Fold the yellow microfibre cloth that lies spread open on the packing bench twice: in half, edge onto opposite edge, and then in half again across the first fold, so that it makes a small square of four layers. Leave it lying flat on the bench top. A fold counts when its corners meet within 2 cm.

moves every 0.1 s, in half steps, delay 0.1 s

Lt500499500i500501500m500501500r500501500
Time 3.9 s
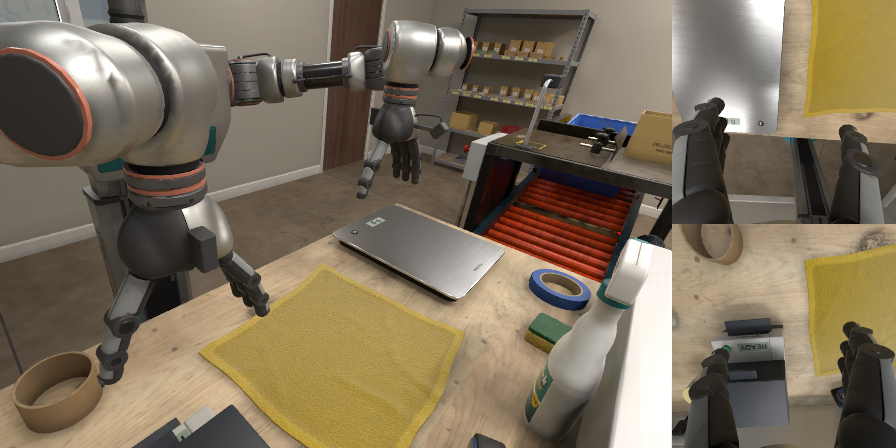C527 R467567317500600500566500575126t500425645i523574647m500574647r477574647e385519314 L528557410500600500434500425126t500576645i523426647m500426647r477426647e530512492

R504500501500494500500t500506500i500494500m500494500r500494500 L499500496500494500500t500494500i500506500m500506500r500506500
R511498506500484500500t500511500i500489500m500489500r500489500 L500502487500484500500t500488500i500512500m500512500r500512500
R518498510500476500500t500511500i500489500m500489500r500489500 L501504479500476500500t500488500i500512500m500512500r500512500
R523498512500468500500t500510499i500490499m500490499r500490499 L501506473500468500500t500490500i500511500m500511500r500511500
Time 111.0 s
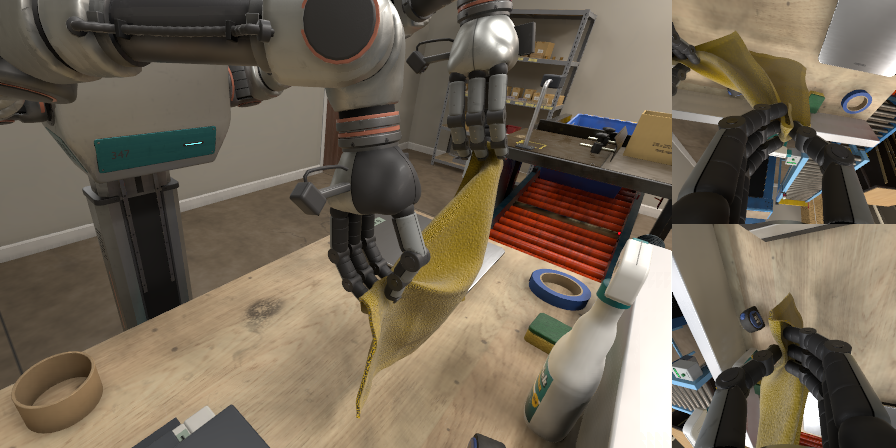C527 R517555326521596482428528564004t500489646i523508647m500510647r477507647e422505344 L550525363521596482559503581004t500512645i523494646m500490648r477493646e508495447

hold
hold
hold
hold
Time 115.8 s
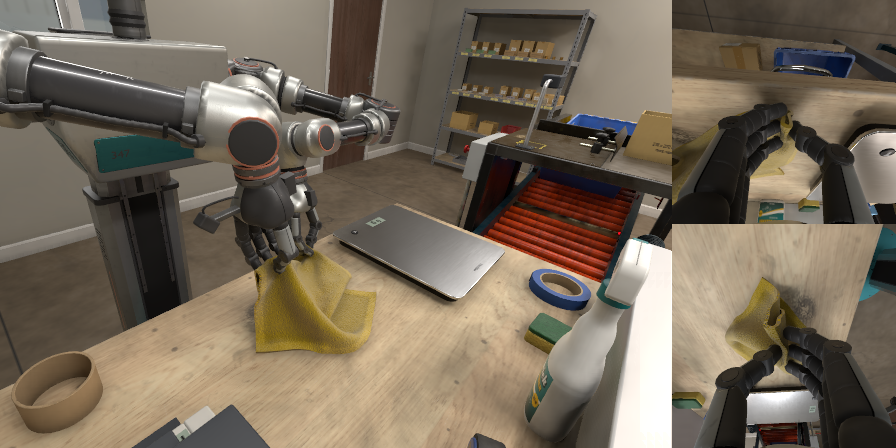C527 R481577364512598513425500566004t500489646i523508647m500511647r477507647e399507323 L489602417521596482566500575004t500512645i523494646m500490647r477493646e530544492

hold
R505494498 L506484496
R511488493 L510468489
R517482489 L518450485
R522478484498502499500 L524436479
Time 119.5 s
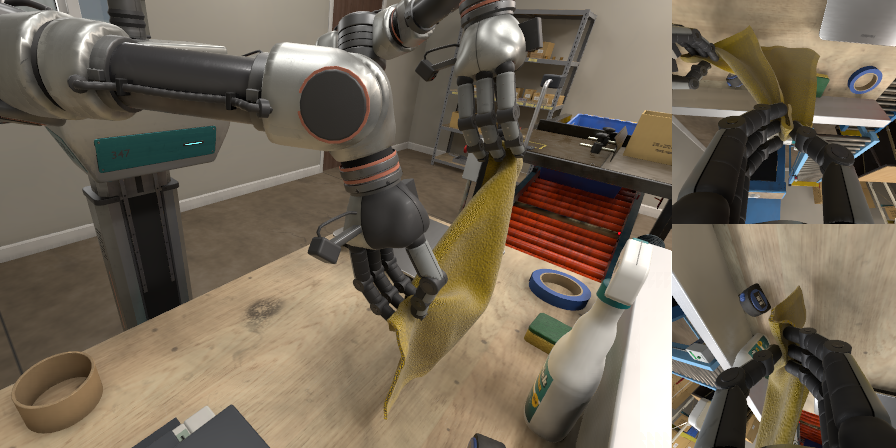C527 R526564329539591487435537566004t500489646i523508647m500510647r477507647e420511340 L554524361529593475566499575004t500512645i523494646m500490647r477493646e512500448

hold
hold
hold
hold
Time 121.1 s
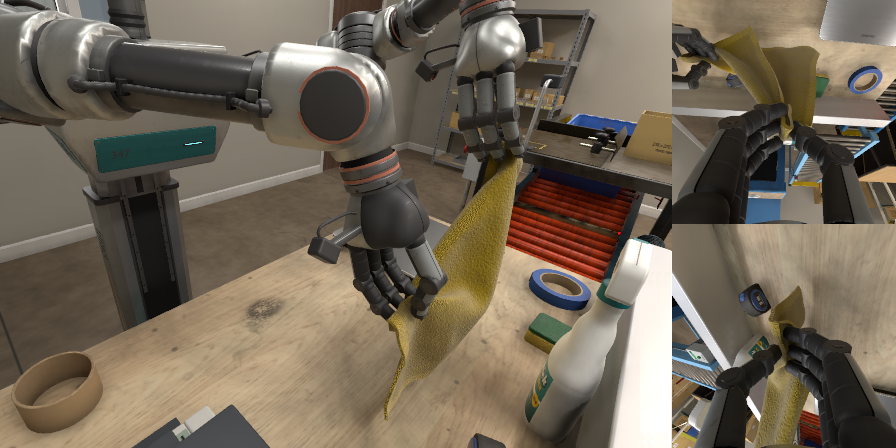C527 R526564329539591487435537566004t500489646i523508647m500510647r477507647e420511340 L554524361529593475566499575004t500512645i523494646m500490647r477493646e512500448

hold
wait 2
R494496494 L497506497
R486492487 L494516494
R480488478 L490522492
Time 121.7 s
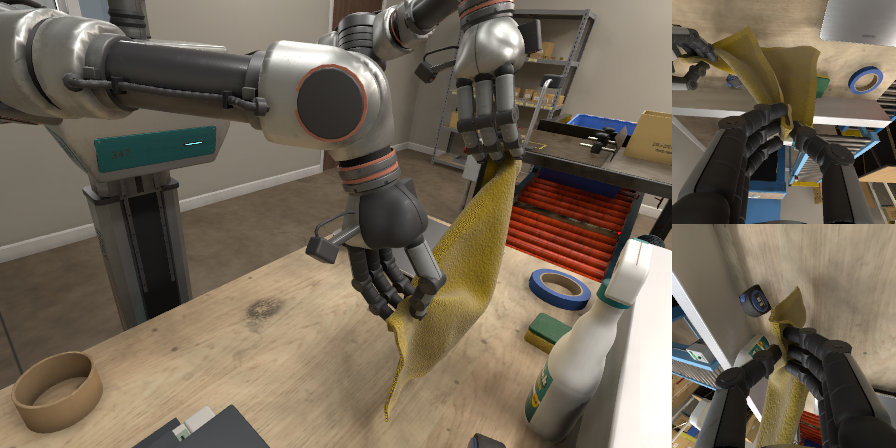C527 R525563328539591487435537566004t500489646i523508647m500510647r477507647e420510339 L554525360528593475566500575004t500512645i523494646m500490647r477493646e512500448

R476488473 L488526492
R475488474 L488526492
R478488478 L489524494499500502500
R483490481 L491518495
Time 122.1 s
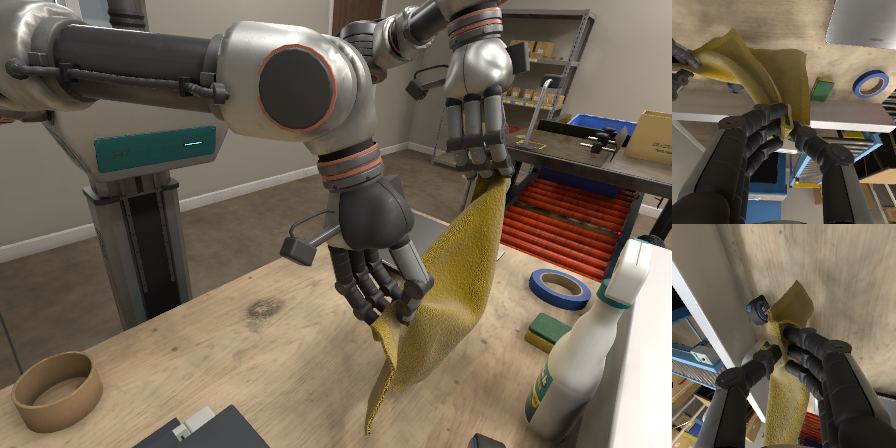C527 R520561323539591487435537566004t500489646i523508647m500510647r477507647e415508335 L551531358529593475566499575004t500512645i523494646m500490647r477493646e513504448

R488492485 L495514496
R494496494 L496508499
R496498499
hold
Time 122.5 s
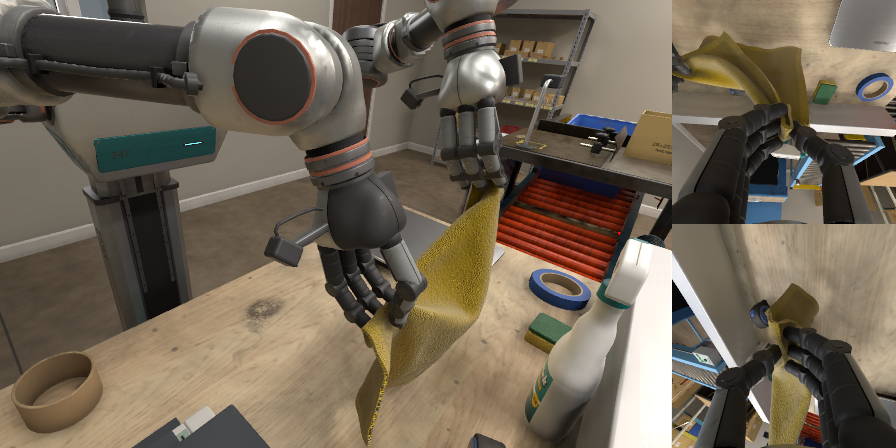C527 R518559320539591487435537566004t500489646i523508647m500510647r477507647e412508333 L550533358528593475566500575004t500512645i523494646m500490647r477493646e514505448

hold
L500500500
hold
hold
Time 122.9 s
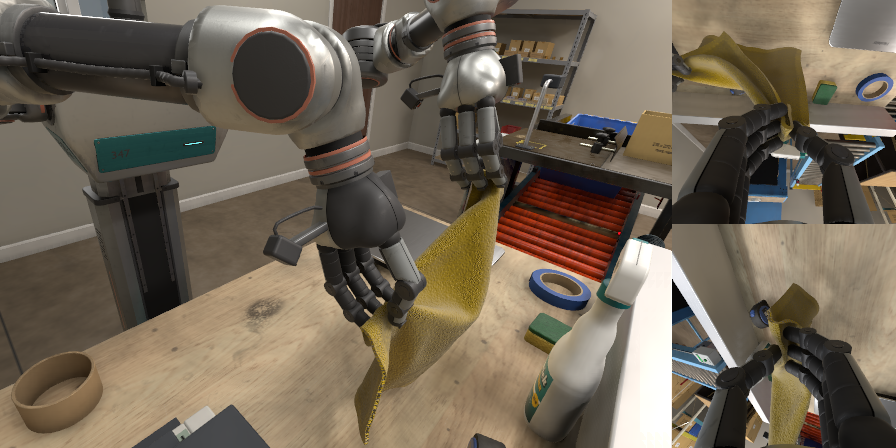C527 R518559320539591487435537566004t500489646i523508647m500510647r477507647e412507333 L550533358528593475566500575004t500512645i523494646m500490647r477493646e514505449

hold
hold
hold
hold
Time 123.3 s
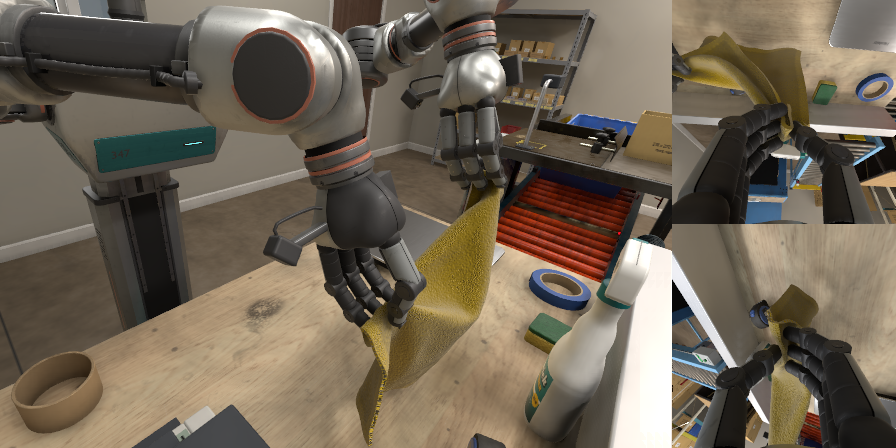C527 R518559320539591487435537566004t500489646i523508647m500510647r477507647e412507333 L550533358528593475566500575004t500512645i523494646m500490647r477493646e514505449

hold
hold
hold
hold
hold
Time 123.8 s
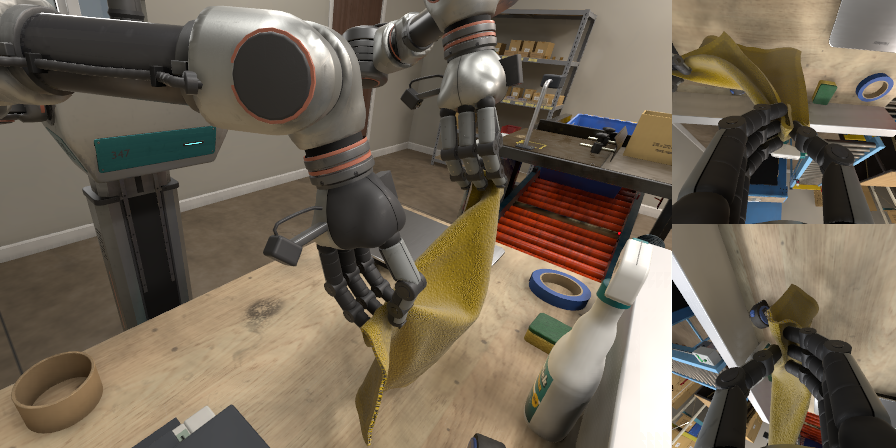C527 R518559320539591487435537566004t500489646i523508647m500510647r477507647e412507333 L550533358528593475566500575004t500512645i523494646m500490647r477493646e514505449

hold
hold
hold
R497506501 L494508506
R494512506 L485520514
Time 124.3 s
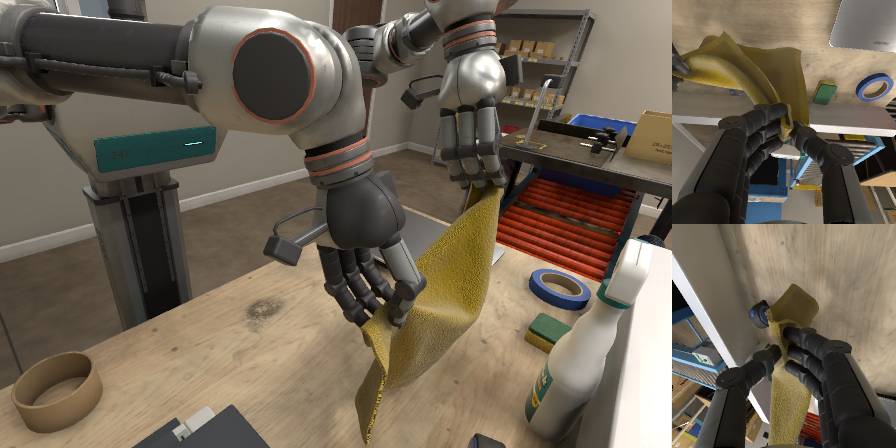C527 R518559320539591487435537566004t500489646i523508647m500510647r477507647e412507333 L550533358528593475566500575004t500512645i523494646m500490647r477493646e514505449

R492518510 L476530521
R488520515 L471536528
R485522518502498501500 L465542534
R483524519505498504500 L460546537501500503500
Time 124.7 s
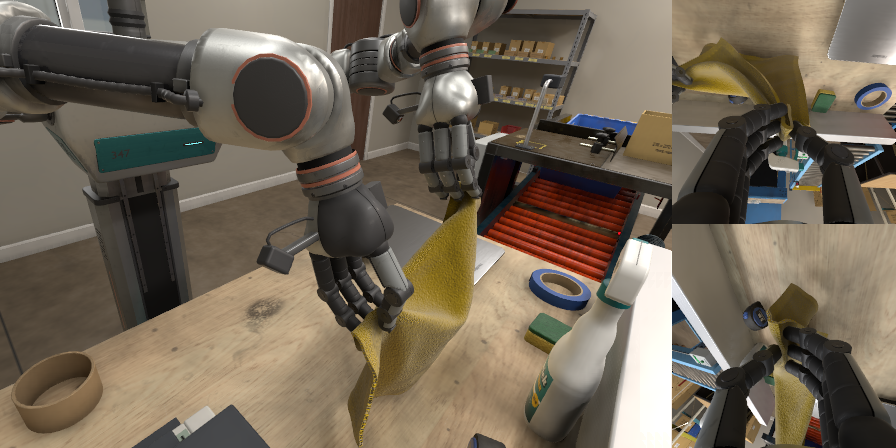C527 R515563323539591487435537566004t500489646i523508647m500510647r477507647e410508331 L544540363528593475566500575004t500512645i523494646m500490647r477493646e519510456

R482524521506498506500 L457548538
R483522524506498506500 L457546538503500503500
R481522525506498506500 L457546538
R480520527506500508500 L457546538
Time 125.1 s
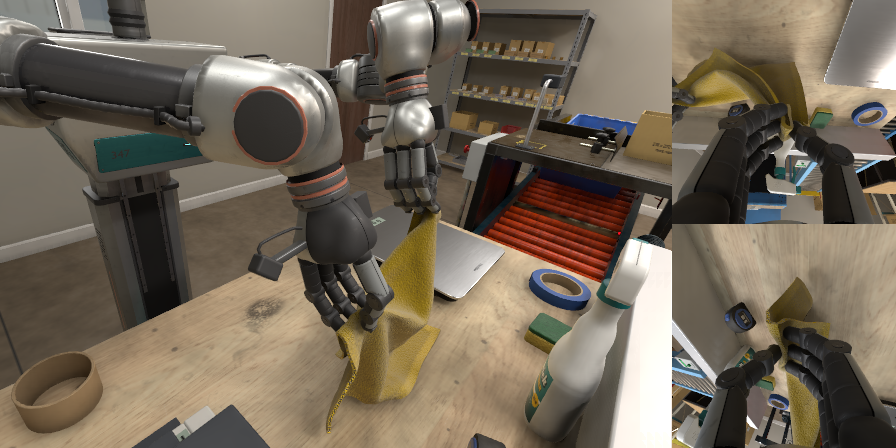C527 R511569328535593491432532567004t500489646i523508647m500510647r477507647e408509329 L535551372527593476566500575004t500512645i523494646m500490647r477493646e525516465

R480516527506500508500 L457546540503500503500
R480514527506498506500e494492498 L457544540
R478514526506498506500e493496495 L457546538503500503500
R479512529506498506500 L457544538
